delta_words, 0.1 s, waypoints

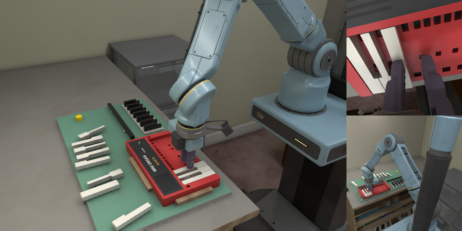R 41 468 590, -1 100 3, -46 -3 89, 18. Base. Camera 514, 0 49 87, 100 0 0

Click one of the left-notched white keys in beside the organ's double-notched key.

R up 3 tipaway 0 B500500500
